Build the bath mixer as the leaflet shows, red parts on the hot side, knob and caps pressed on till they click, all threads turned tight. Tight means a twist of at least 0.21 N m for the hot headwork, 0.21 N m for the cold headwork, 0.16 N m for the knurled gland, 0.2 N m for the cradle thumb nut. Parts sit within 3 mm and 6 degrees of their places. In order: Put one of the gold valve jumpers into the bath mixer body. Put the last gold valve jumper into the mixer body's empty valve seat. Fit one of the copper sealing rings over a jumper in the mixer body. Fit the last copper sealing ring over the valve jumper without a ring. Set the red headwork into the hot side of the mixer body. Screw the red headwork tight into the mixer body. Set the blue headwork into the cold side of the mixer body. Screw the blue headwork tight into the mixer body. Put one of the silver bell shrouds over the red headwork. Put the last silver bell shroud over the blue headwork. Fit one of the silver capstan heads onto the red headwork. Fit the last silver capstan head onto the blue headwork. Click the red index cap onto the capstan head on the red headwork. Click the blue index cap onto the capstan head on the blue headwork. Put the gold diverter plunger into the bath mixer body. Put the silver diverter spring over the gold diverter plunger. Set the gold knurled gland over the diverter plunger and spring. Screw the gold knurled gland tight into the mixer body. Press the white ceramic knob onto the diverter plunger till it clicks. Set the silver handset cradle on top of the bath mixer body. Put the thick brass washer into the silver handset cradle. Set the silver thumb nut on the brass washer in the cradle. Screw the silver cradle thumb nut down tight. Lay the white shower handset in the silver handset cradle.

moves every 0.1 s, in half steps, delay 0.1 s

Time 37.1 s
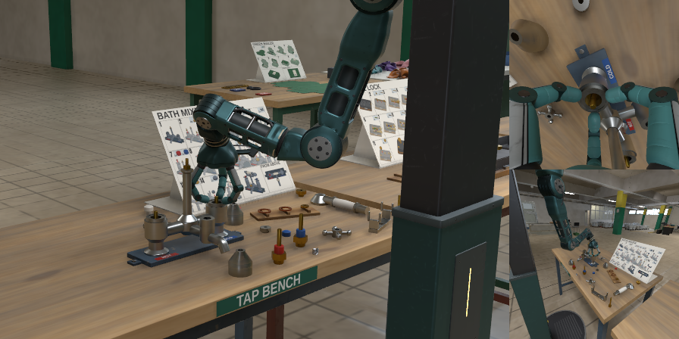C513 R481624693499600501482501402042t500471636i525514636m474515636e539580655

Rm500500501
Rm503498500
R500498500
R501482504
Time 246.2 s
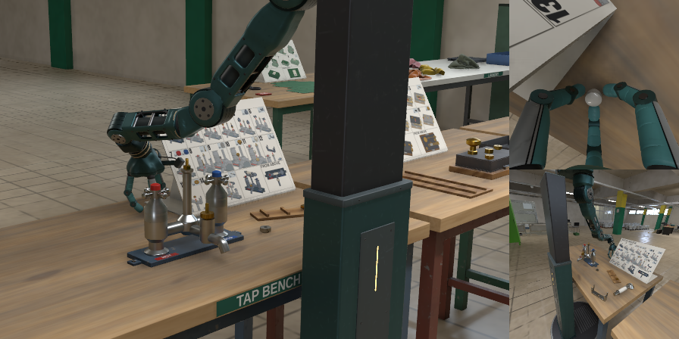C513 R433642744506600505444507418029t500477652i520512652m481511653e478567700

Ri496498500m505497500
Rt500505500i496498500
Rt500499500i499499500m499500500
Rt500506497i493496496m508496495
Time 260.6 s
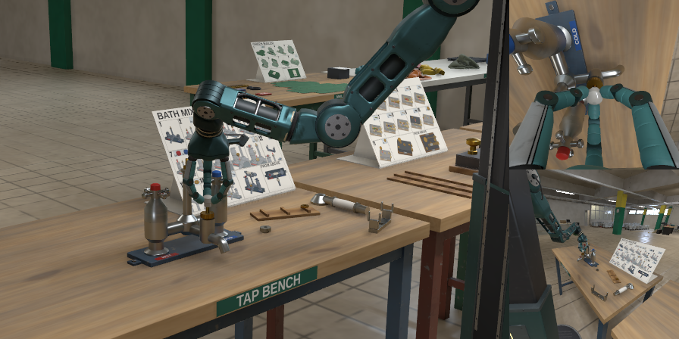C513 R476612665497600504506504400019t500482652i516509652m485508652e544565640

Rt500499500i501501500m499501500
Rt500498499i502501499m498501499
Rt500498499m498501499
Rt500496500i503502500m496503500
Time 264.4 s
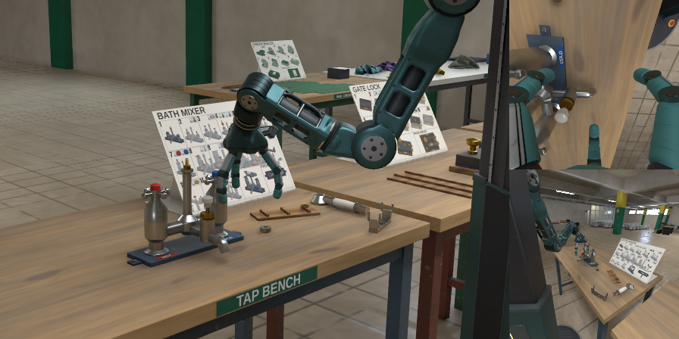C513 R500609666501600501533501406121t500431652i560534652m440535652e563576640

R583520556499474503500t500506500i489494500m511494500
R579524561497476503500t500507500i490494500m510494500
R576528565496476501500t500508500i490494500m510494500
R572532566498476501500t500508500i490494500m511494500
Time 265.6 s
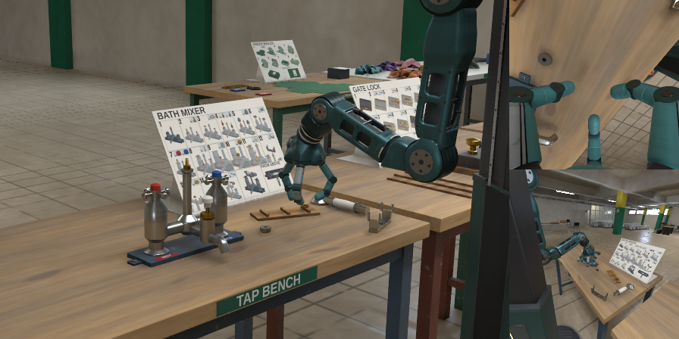C513 R532622692501600500566500425053t500462644i528516638m472516638e593583639

Rt500499501i500500499m500500499
Rt500499500 B506500492
Rt500503497i496498498m504498499 B517500477
Rt500512494i487493493m513493493 B531499458
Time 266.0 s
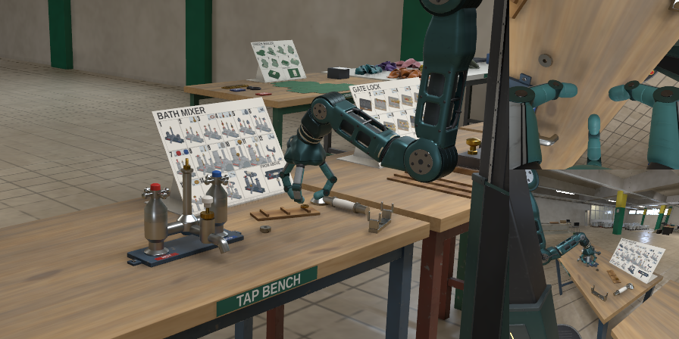C513 R532621693500600500565500424048t500465641i527516636m473516636e592583639

Rt500501498i501500500m499500500 B541498444
R490504501t500498498 B547497437
B547497439
B542498447
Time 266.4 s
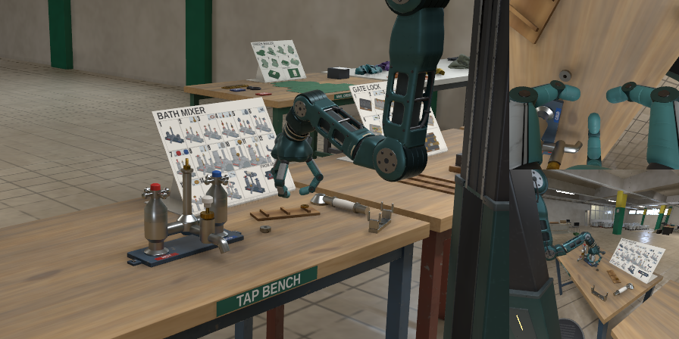C513 R524622703501600500552500414043t500469637i525514635m475515635e577583640

B531499461
B517500478
B502500488
R507496495 B490500483
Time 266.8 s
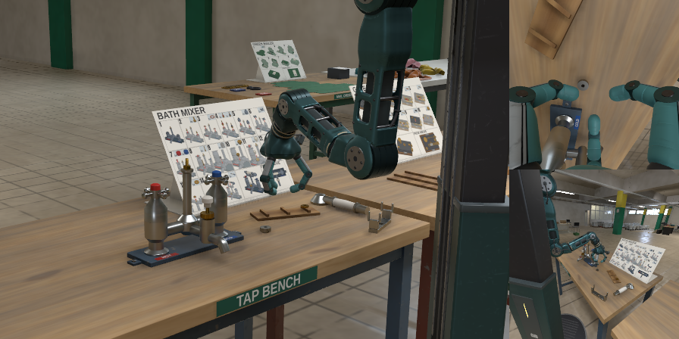C513 R519622710501600500543499410047t500468636i527516636m473516636e564583643

B481500467
R506498500 B474501450
B469502437
R503500503 B465502430
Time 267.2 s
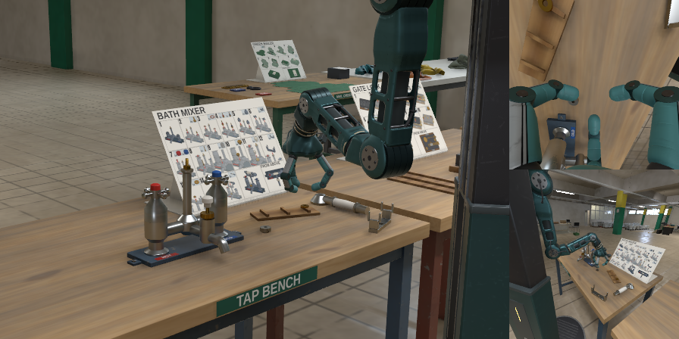C513 R536622716501600500533500406047t500468636i527516636m473516636e571583644

B463502429
B464502431
B468502437
B473501447
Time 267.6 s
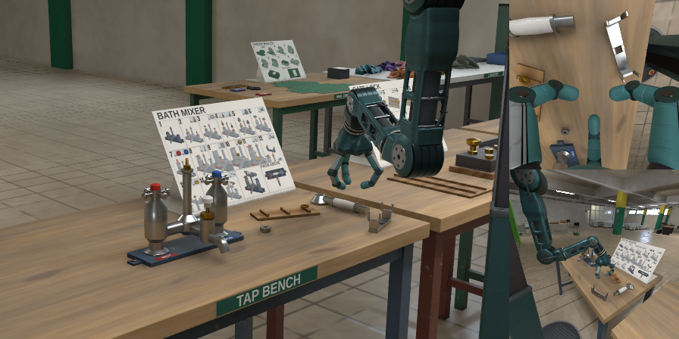C513 R568622722500600500513500401047t500468636i527516636m473516636e587583645

B480501462
R494502500 B489500479
hold
hold
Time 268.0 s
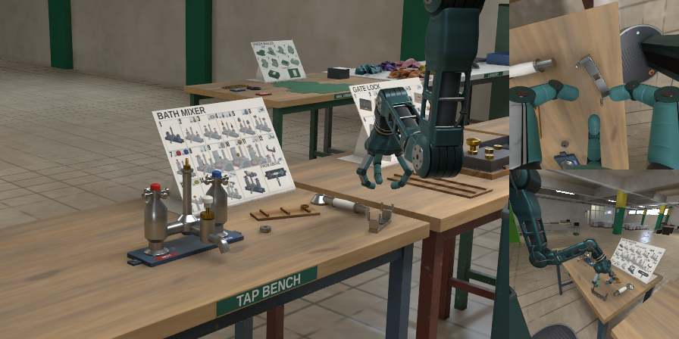C513 R584622723500600500504500400047t500468636i527516636m473516636e597583644

R494500502
hold
hold
hold
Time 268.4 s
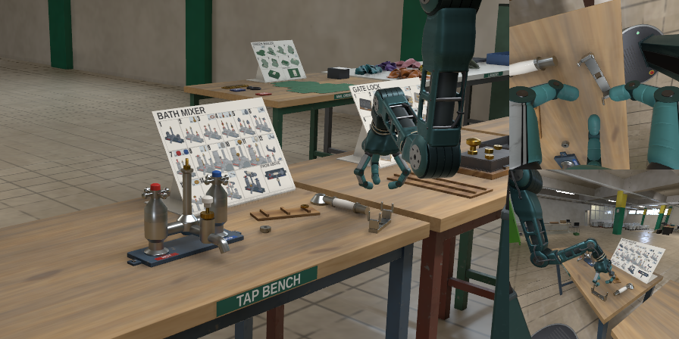C513 R583622723501600500504500400047t500468636i527516636m473516636e597583644

R501528497
R501556496500502500500
R500572494
R501570496
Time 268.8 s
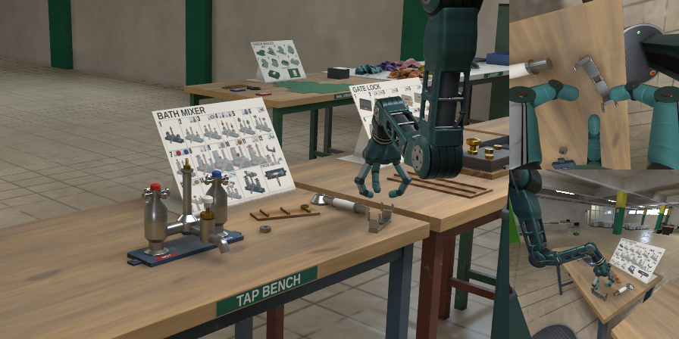C513 R583629723501600499503499400047t500468636i527516636m473516636e597583642

R501568497503500501500
R501566497
R501558497
R500546500
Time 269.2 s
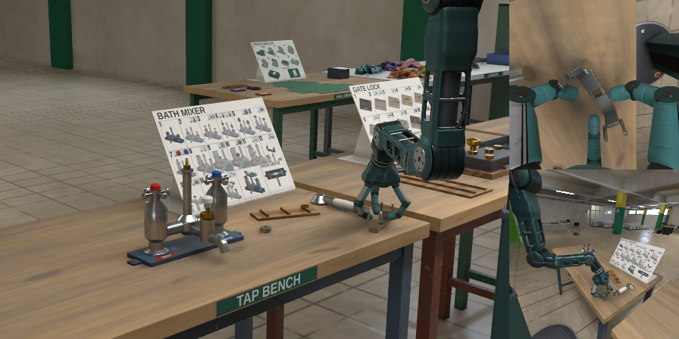C513 R583643722500600500503500400047t500468636i527516636m473516636e598583640

R500526500
hold
hold
Rt500502500i498499500m502499500
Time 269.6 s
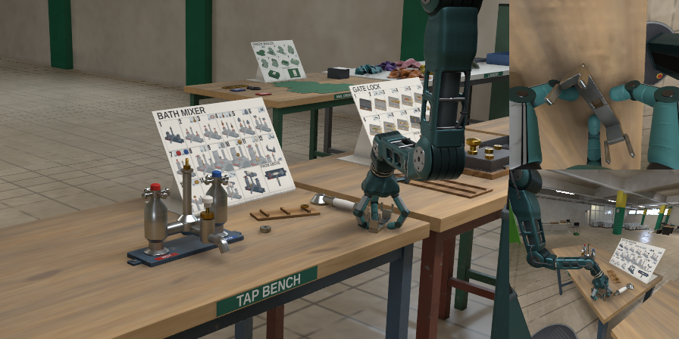C513 R583648722500600500503500400047t500468636i527516636m473516636e598583640

Rt500504500i496498500m504498500
hold
Rt500505500i496498500m504498500
Rt500504500i496498500m504498500
R500500500t500504500i496498500m504498500
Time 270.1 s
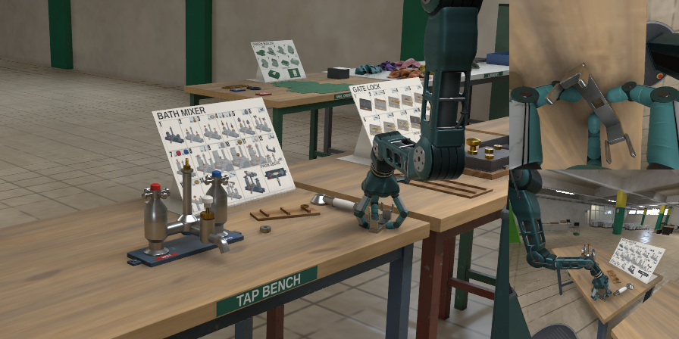C513 R583648722500600500503500400039t500472636i524514636m476514636e598583640

Rt500498500i496498500m504498500
Ri501500500m504498500
Rm504498500
Rm505497500
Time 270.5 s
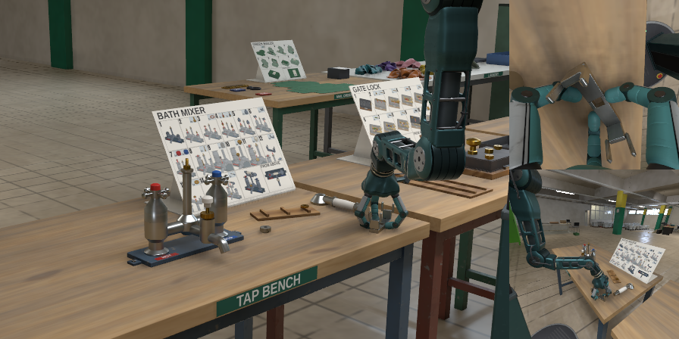C513 R583648722500600500503500400035t500472636i522513637m479512637e598583640

Rt500502500i497498499m502499499
Rt500505498i494496497m503498497
Ri493496497m504498497
hold
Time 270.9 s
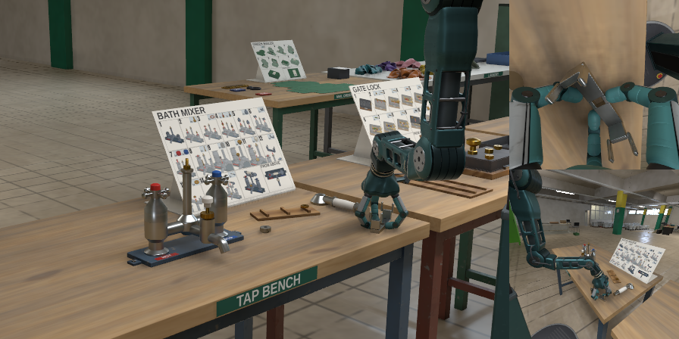C513 R583648722500600500503500400032t500475636i522513636m481511636e598583640

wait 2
R496476499499502498500
R486450496497504499500
R459430487498506501500
R436426474496506501500
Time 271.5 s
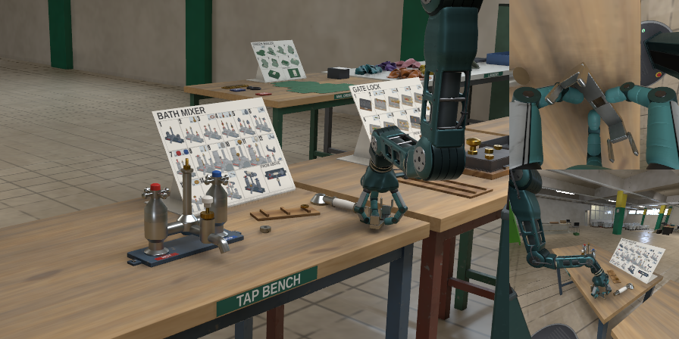C513 R582643722501600500502500400031t500475635i522513636m481511636e598583640

R418428465496506501500
R412432465496506501500
R407438465
R405442465497504499500
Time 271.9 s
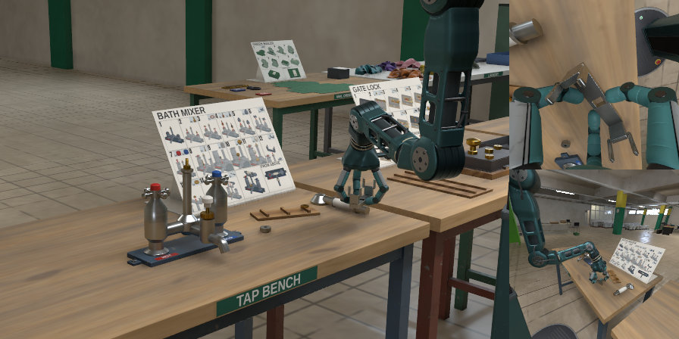C513 R567628715500600498497498400031t500476635i522513636m482511636e597583641

R403444466497504499500
R401444467497504499500
R399448466497504499500
R398450464499504498500
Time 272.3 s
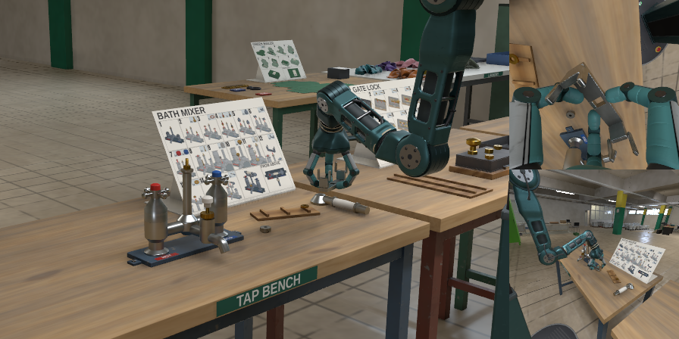C513 R547617708501600497494497400031t500476635i522513636m482511636e589582648

R400452463499506498500
R400454463499506498500
R400456463497506499500
R398456464497508499500
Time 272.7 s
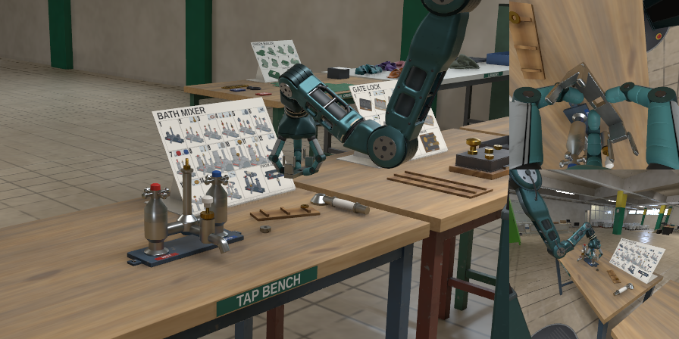C513 R526607700502600498490498401031t500476635i522513636m482511636e573578654

R399458466500508500500
R397460466500508500500
R397462466500508500500
R395462467500508500500
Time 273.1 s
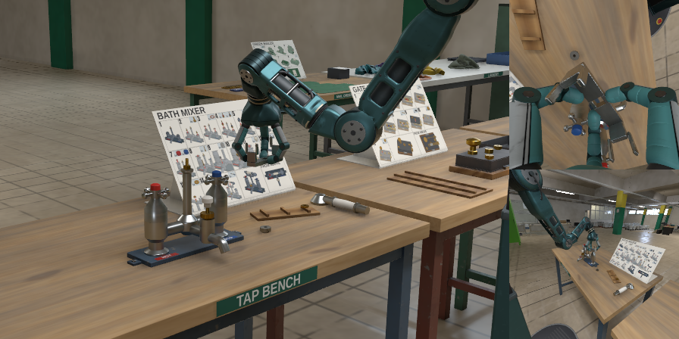C513 R504598693503600497485498401031t500476635i522513636m482511636e555570656

R393466468501508502500
R393470468501508504500
R396476464501508504500
R400484463503508503500
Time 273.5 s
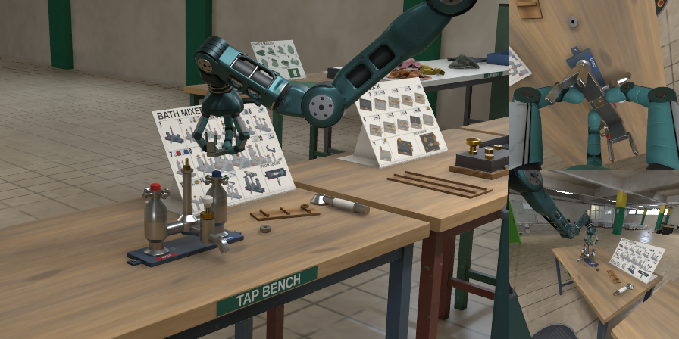C513 R482592686503600498479498402031t500476635i522513636m482511636e537556655

R419502467503508503500
R445516475503508503500
R474516486
hold
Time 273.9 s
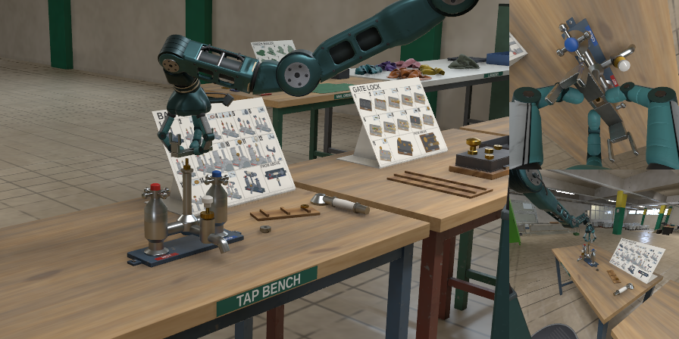C513 R465592679502600500473500404031t500476635i522513636m482511636e524540651

hold
R503498501501500502500
hold
hold
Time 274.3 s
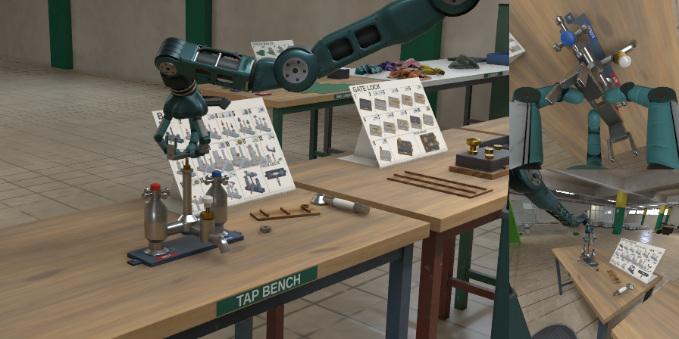C513 R464592678500600500472500404031t500476635i522513636m482511636e524539651

R497500503501504502500
R495502504501508504500
R495508504501506504500
R499514503
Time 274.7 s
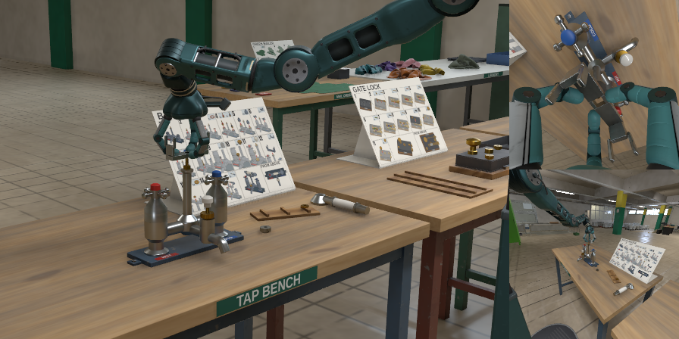C513 R463593679499600501469501405031t500476635i522513636m482511636e524539651

R500518500
R502518499
R500510500
hold
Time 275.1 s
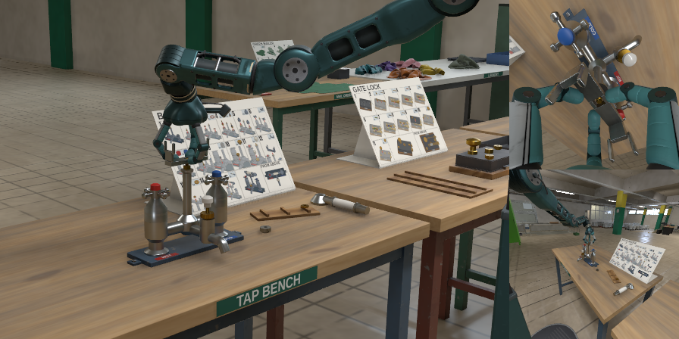C513 R463597679498600501469501405031t500476635i522513636m482511636e524539651

hold
hold
R502498499
hold
hold
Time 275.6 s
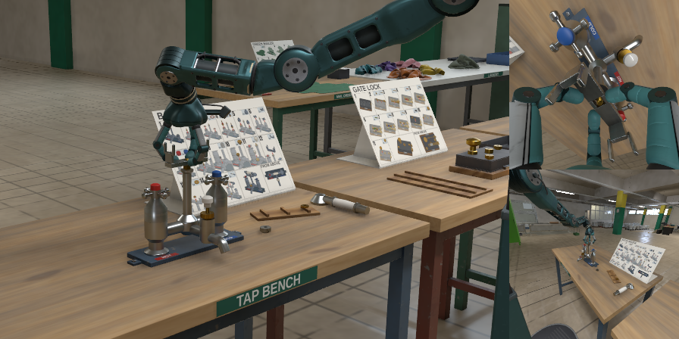C513 R463597679498600501469501405031t500476635i522513636m482511636e524539651

R500498500499500498500
R500502500
R500504500
R502508499
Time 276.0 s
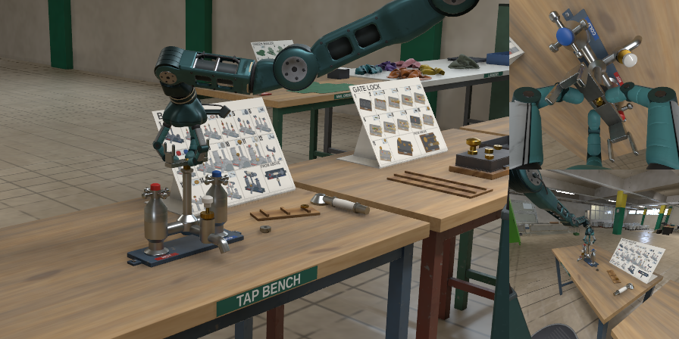C513 R463597679499600501469501405031t500476635i522513636m482511636e523538651

R500508500
hold
R500500500
hold
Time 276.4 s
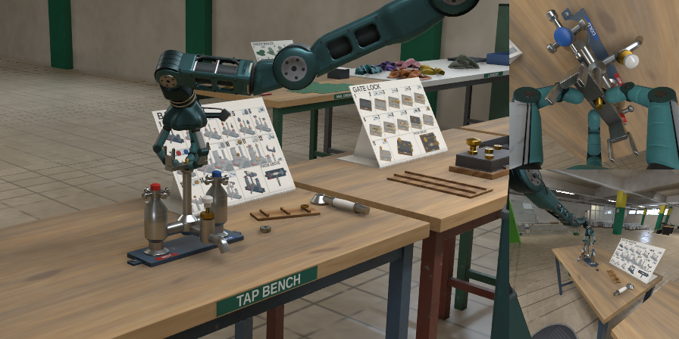C513 R463599679499600501469501405031t500476635i522513636m482511636e523538651

hold
R502504499
R502510499
hold
R500502500
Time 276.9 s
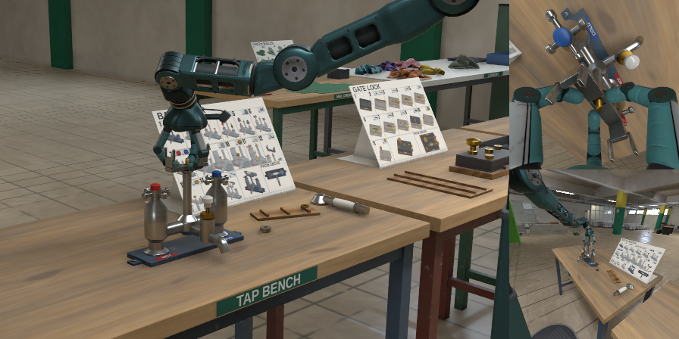C513 R463600679499600501469501405031t500476635i522513636m482511636e523538651

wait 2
Rt500501500i495497498m502499499
Rt500498501i498499499m498501500
Rt500495501i503501500m494504501
Rt500494501i504502500m492504501
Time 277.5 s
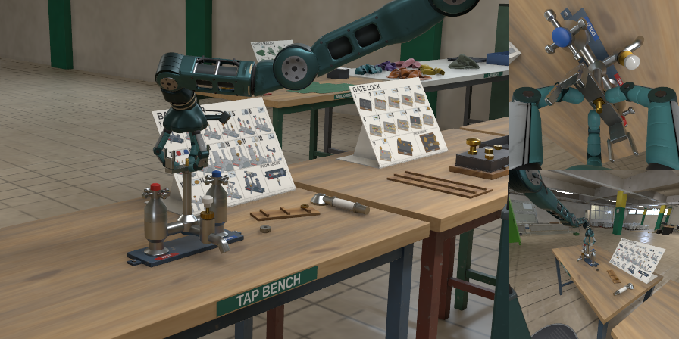C513 R463600679499600501469501405032t500475635i522513636m481511636e523538651

Rt500495501i504503500m493504501
hold
Rt500499500m499501500
hold
R500484500
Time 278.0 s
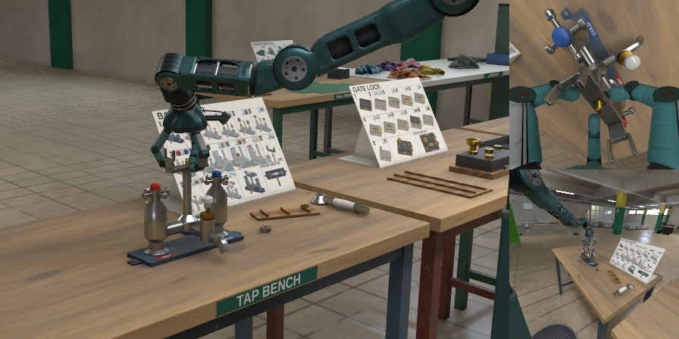C513 R463601679499600501469501405045t500469637i527515636m473515637e523538651

R500456500
R501432502
R504422505i499500500
R519432519499500503500
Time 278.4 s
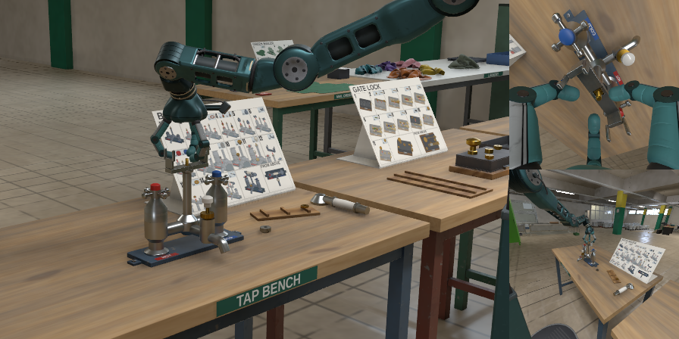C513 R463593679499600501469501405045t500469636i527515636m474515637e523538651

R542456540499498503500
R566484562497498503500
R581500573495498504500
R588514575496498506500
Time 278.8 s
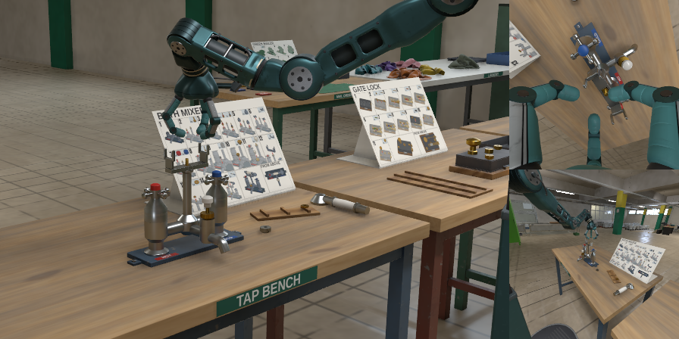C513 R470582686496600500470499405045t500469636i526515636m474515637e528545655

R586522576496498506500
R583530575496500506500
R582534575496500506500
R581540573496500508500
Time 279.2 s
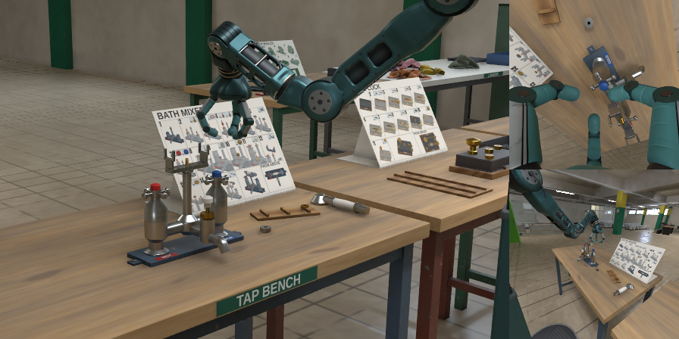C513 R488587702492600496471494405045t500469636i526515636m474515637e542558664

R579544574496498508500
R576548573496498508500
R574552572496498508500
R573558570497500510500
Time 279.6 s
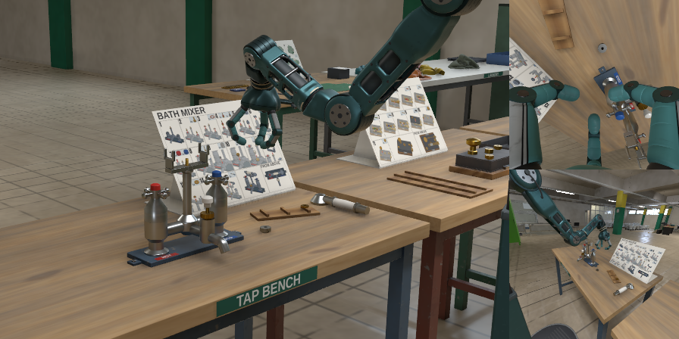C513 R505596718486599493472489405045t500469636i526515636m474515637e556566670

R571562568497500510500
R566566566497498510500
R563572565498496511500
R560578564498496511500
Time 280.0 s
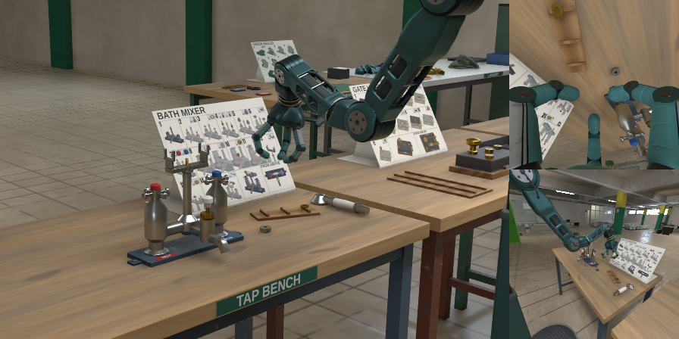C513 R519608732480597490474484405045t500469636i526515636m474515637e568570674

R556580563500496511500
R552584558501494510500
R548590553503492509500
R541586545505492507500
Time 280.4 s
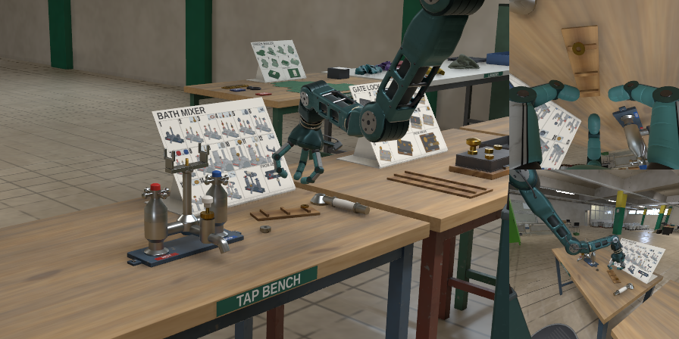C513 R531625745472595487479481404045t500469636i526515636m474515637e576570678

R533574535505494507500
R522552522504496505500
R510524509
hold
